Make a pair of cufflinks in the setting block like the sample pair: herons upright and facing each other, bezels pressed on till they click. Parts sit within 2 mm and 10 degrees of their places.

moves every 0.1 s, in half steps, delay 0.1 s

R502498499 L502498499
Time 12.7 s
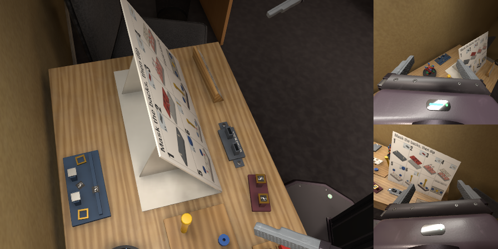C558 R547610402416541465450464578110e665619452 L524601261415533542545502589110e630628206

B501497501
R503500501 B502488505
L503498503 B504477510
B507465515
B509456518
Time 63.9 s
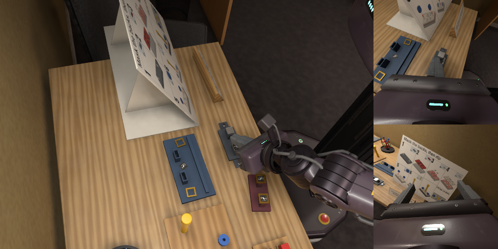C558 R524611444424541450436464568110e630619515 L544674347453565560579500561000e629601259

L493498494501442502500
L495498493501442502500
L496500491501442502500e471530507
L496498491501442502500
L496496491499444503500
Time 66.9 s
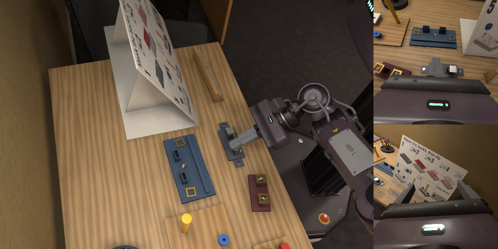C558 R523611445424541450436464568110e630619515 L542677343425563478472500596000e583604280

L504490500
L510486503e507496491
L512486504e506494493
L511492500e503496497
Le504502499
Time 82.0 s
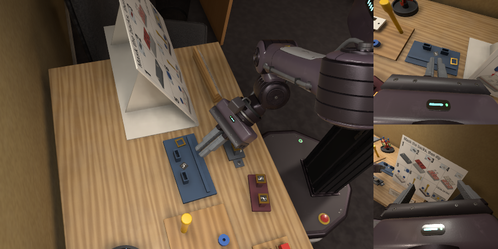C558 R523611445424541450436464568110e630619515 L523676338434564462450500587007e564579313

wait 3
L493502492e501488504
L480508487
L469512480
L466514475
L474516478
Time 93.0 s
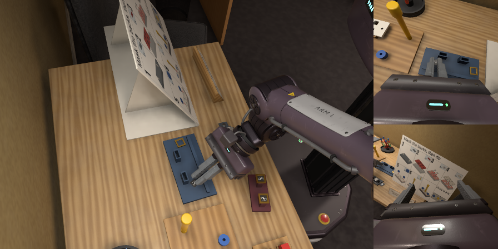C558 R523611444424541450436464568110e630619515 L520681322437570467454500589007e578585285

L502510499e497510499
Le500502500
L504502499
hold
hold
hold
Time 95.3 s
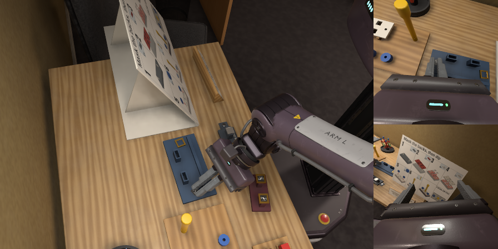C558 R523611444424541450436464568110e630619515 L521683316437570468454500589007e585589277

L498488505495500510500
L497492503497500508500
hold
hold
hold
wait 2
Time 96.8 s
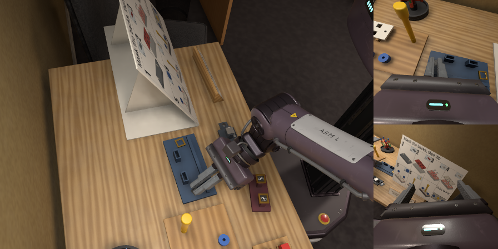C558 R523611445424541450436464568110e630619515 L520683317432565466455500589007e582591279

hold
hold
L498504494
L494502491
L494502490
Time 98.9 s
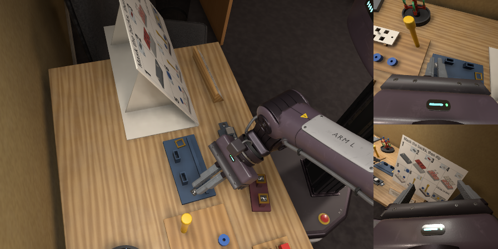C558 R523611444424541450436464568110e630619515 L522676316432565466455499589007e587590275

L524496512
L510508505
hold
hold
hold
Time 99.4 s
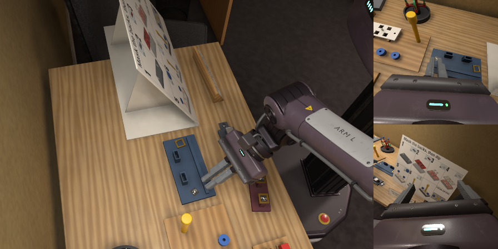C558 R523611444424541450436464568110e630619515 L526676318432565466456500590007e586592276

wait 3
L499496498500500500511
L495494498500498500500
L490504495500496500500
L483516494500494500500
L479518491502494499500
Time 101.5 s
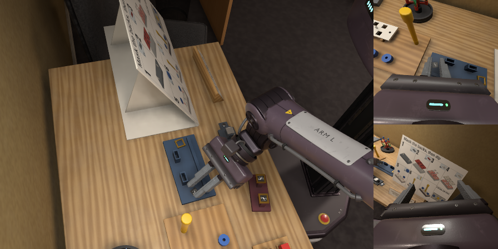C558 R523611444424541450436464568110e630619515 L519681315435565461449500586018e582595279

L502508499
hold
hold
hold
hold
L502502499499508498500
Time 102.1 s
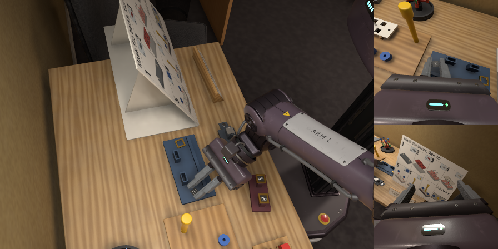C558 R523611445424541450436464568110e630619515 L519683315435565461448499585018e582596280

L502502499499520498500e522464479
L504502500502530499500
L504502500502538499500
L504504500501544497500e551456465
L503504501502546499500e572494452
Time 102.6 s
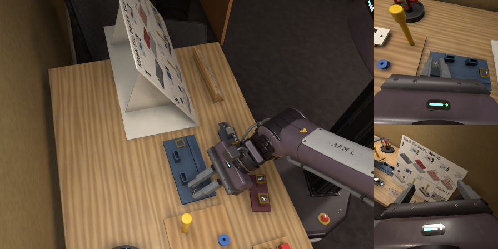C558 R524611445424541450436464568110e630619515 L519683316428565474466500594018e588586275

L503502501500546500500e581518449
L503502501500544500500e574524458
L500500500501536502500e552520475
L503500501501524502500e535512484
L503500501500514500500
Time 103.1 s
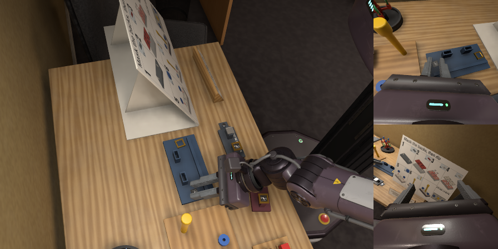C558 R524611444424541450436464568110e630619515 L519683316424565503504500600018e606588264

hold
hold
hold
L501498497500494500500e498508501
L501496497500488500491e501510497
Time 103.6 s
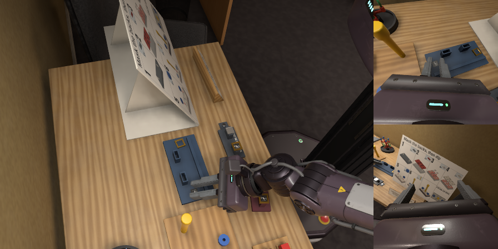C558 R523611444424541450436464568110e630619515 L519683316424565508510500599018e609589263

L504492499500484500500
L504488500500482500500e494512500
L504490505500488500500e497514499
L504494505500494500500e498510501
Le497504499
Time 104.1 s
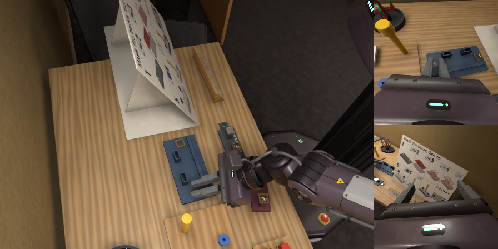C558 R523611444424541450436464568110e630619515 L519681317424565498497500600008e609592263

hold
L502498499
hold
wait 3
L504504499500498500500
L506508498500496500500e496508500
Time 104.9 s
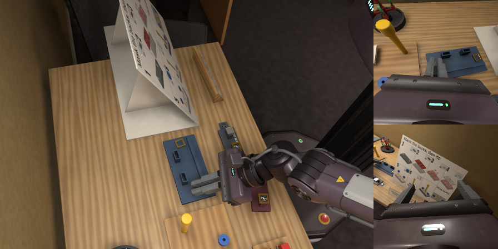C558 R523611444424541450436464568110e630619515 L519681317424565497496500600008e609592263

L506510498e500512500
L504506499500498500500e501514502
L502502499
hold
hold
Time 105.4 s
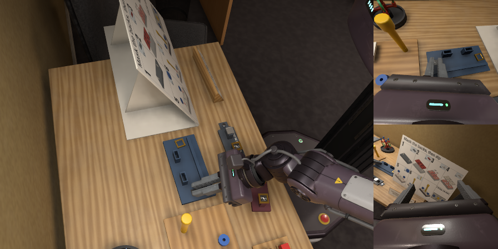C558 R524611444424541450436464568110e630619515 L520683317424565495494500600008e609595263

hold
L497502499
L494502496e498506501
L491502493e502510499
L491502493e501508497
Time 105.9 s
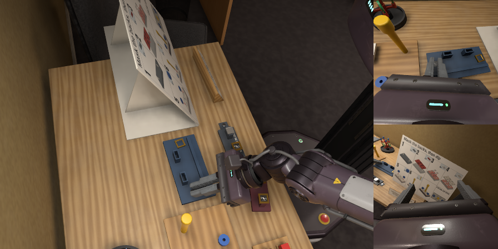C558 R523611444424541450436464568110e630619515 L518683316424565495494500600008e609595263

L491502493e500510500
L491502493
L493502492
L494500496
L497500497e500506500
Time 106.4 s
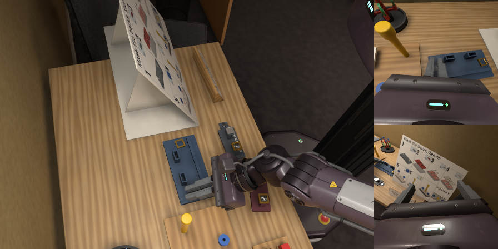C558 R523611444424541450436464568110e630619515 L516683314424565496494500600008e610597262

hold
hold
hold
hold
L504490500
L511478500
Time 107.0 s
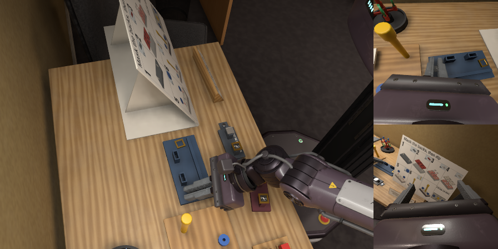C558 R523611444424541450436464568110e630619515 L516682314424565495494500600008e610598262

L524466501
L539462502501502502500
L544468502501504502500
L541480501
L526496500
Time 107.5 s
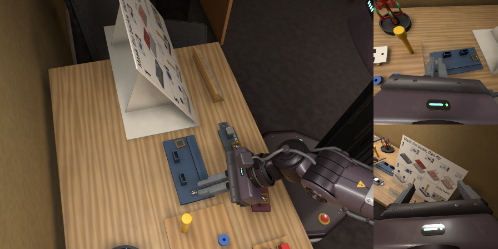C558 R524610444424541450436464568110e630619515 L524675314424565497496500600008e620596260

L511508500
L502510499
hold
hold
hold
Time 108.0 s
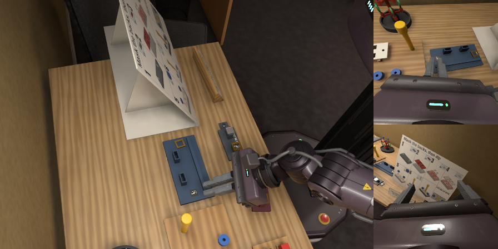C558 R523611444424541450436464568110e630619515 L526676314424565497496500600008e622596259

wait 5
L503498501
hold
hold
hold
L496502501500502500500
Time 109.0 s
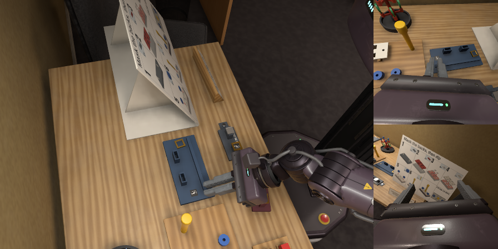C558 R523611444424541450436464568110e630619515 L526676315424565497496500600008e622596259

L488506503
L479512506500504500500
L475516508500508500500
L479518506
L486518503500504500500
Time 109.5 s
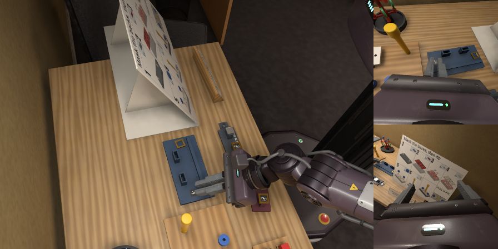C558 R523611444424541450436464568110e630619515 L521679316424565500500500600008e618597260

L496518501
L502516499
L502510499
hold
hold
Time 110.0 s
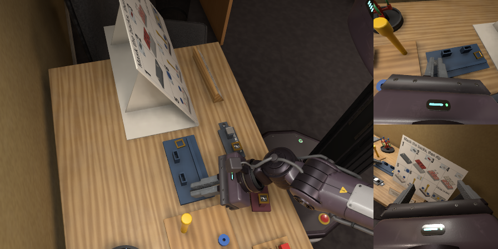C558 R523611444424541450436464568110e630619515 L519683316424565501501500600008e614598261

hold
L499502498
L494502496
L491502495
L491502493
L491502493
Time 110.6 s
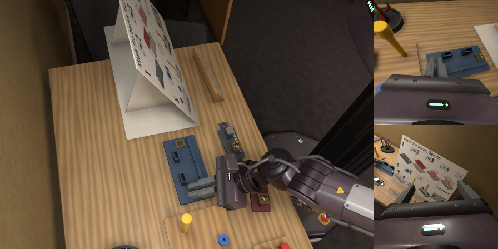C558 R523611444424541450436464568110e630619515 L517683316424565501501500600008e613598261

L491502493
L493502492
L493500494
L497500497
hold
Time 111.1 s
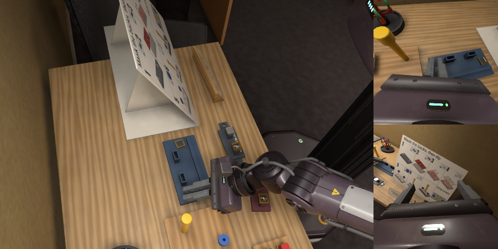C558 R523611444424541450436464568110e630619515 L514683314424565501501500600008e612598262

hold
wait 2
L506490500
L511478500
L523466499
L539462500
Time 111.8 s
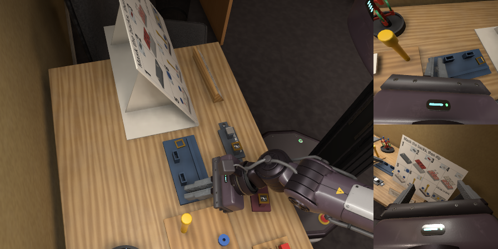C558 R523611444424541450436464568110e630619515 L516680314424565501501500600008e614598261

L545468499
L542480498
L527496498
L511508500501500502500
L503508501
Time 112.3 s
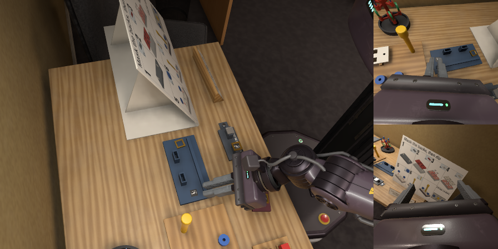C558 R524610444424541450436464568110e630619515 L525675314424565501501500600008e625596259

hold
hold
hold
hold
hold
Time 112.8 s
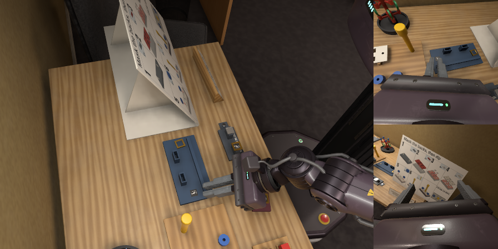C558 R523611444424541450436464568110e630619515 L525676314423564501501500600008e625596259

hold
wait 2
L498502501499494498500
L493508503500484494500e452494508
L486516508501472491500
L482520509500464489500
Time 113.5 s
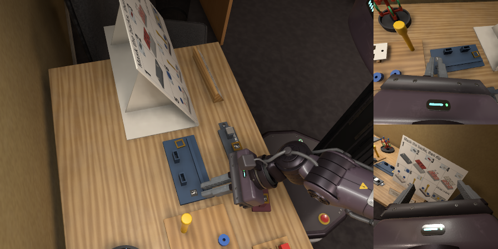C558 R524610444424541450436463568110e630619515 L524677314426567495493500600008e620596259

L488516507501468491500
L493506503500478496500
L500508500
L503510501499496498500
L502512499
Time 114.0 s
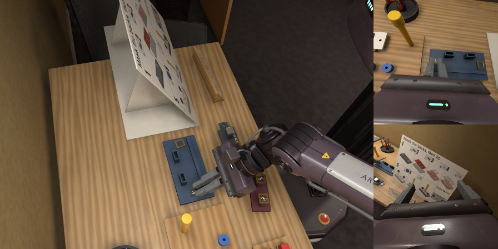C558 R523611445424541450436464568110e630619515 L521681316432571480473500596008e604598265

L500512500
hold
L502502499
hold
hold
hold
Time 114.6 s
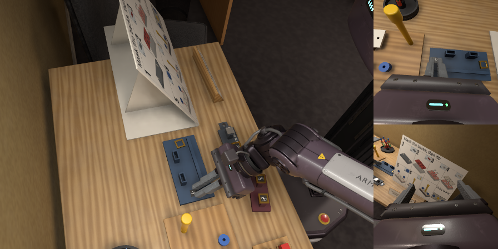C558 R523611444424541450436464568110e630619515 L521683316432571480472501596008e602598266

L499500498
L494500496
L489500494
L489500494
L491500495
L491500493
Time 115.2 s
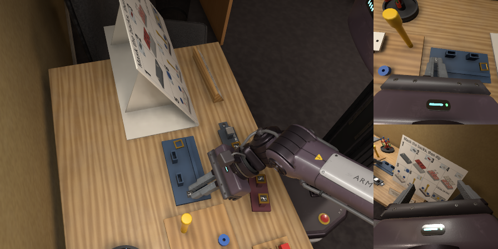C558 R523611444424541450436464568110e630619515 L519683315432571480472501596008e602598266

L489500494
L489500494
L490500495
L491500493
L491500495
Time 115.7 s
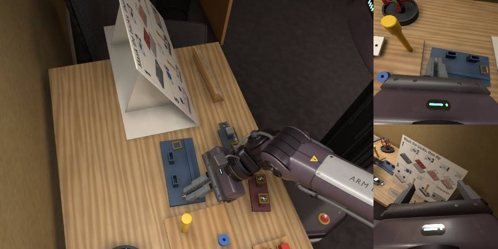C558 R523611444424541450436464568110e630619515 L515683314432571480472501596008e601598266

L493500494
L497500497
hold
hold
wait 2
L502500499500508500500
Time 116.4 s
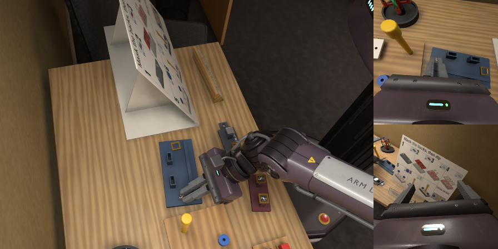C558 R523611444424541450436464568110e630619515 L514683313432571480472501596008e601598267

L501500502500516500500
L503500501501518502500
L500498500501516502500
L497498499500510500500
L493498498
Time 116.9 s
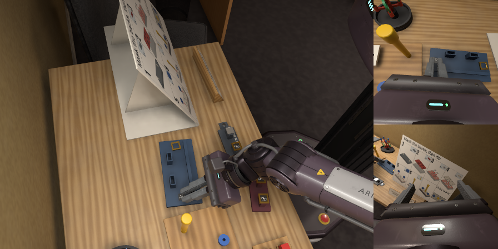C558 R523611444424541450436464568110e630619515 L514683313430570489485500599008e605597264

L491498499
L493500498
L497500497
hold
hold
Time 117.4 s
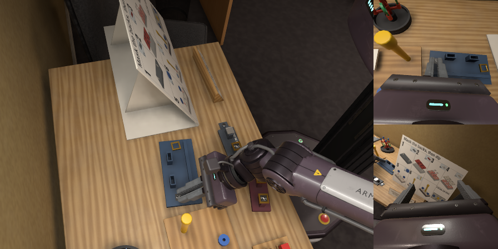C558 R523611444424541450436464568110e630619515 L512683313430571489486500599008e604597265

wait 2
L497498499
L495498498
L492500497
L490500495
L490500495e488496503
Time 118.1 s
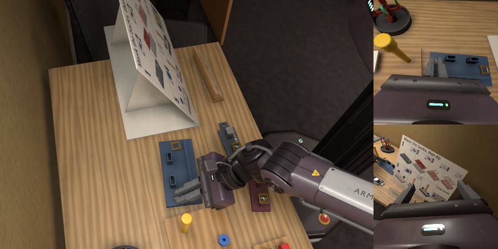C558 R523611444424541450436464568110e630619515 L510683312430571489486500599008e604597265

L491500495e488494507
L491500495
L490500497
L492500497
L491500495
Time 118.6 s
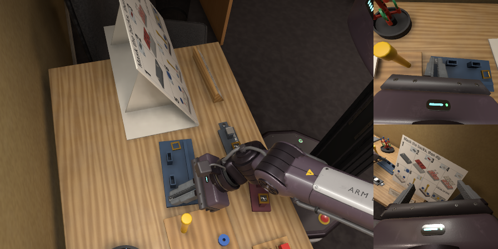C558 R523611444424541450436464568110e630619515 L507683311430571489486500599008e602596266

L491500495
L490498497501500502513
L490494497500500506500
L491488499498500512500
L491488499497502520500
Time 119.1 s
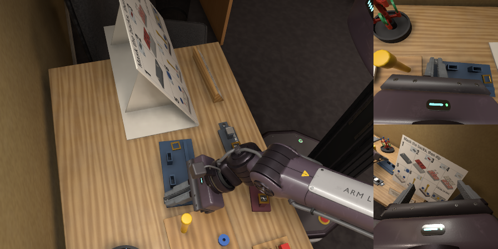C558 R523611444424541450436464568110e630619515 L504682310429569489485500599008e601597266

L488490498497500525500
L490494497497500520500
L493496498499500513500
L497498499498500507500
hold
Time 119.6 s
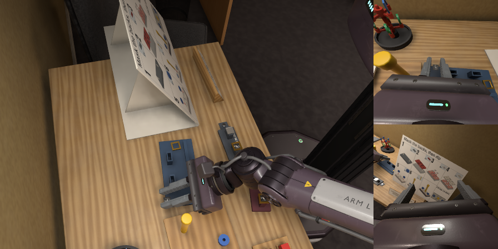C558 R523611444424541450436464568110e630619515 L501681310418556488486500599021e602599266

hold
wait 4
L503500501
L503504501
L503510501
L503514501
